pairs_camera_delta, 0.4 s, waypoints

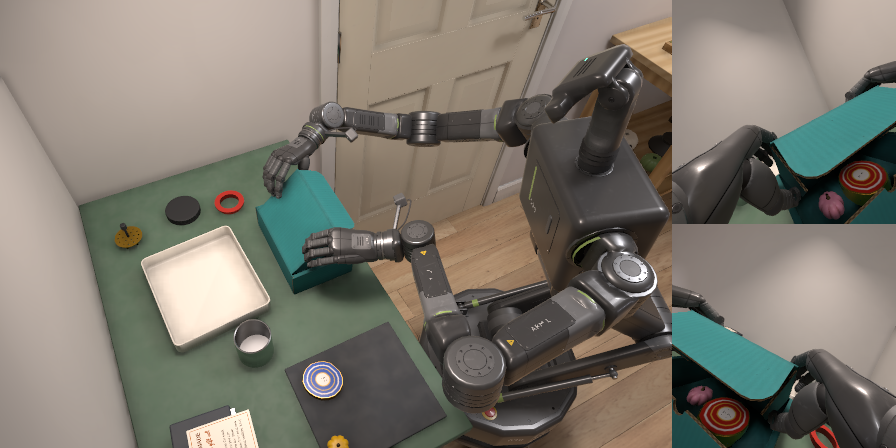R -119 -76 1219, -24 95 20, -59 2 -81, 44, tips 14 18 124, 21 77 126, 4 76 126, -13 73 121, -28 75 109. L -36 58 1114, -65 31 70, 76 26 59, 45, tips 15 -16 125, 21 -77 126, 4 -76 125, -13 -77 121, -28 -78 109. Base. Camera 1817, 2 -62 -78

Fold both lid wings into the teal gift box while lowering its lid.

R: position x=+2 y=-8 z=+7 rotation rx=+8.5 ry=+0.6 rz=-3.3 grip=+3 thumb thumb_x=+1 thumb_y=-2 thumb_z=+0 index index_x=+0 index_y=+1 index_z=+0 middle middle_x=+0 middle_y=+2 middle_z=-1 ring ring_x=+0 ring_y=+6 ring_z=+0 little little_x=+0 little_y=+6 little_z=+0 | L: position x=+9 y=+5 z=-5 rotation rx=-2.7 ry=+8.2 rz=-2.8 grip=+5 thumb thumb_x=+1 thumb_y=+2 thumb_z=+0 index index_x=+0 index_y=-2 index_z=+0 middle middle_x=+0 middle_y=-3 middle_z=+0 ring ring_x=+0 ring_y=-3 ring_z=+0 little little_x=+0 little_y=-3 little_z=+0 | base forward=+0 left=+0 turn_left=+0.0
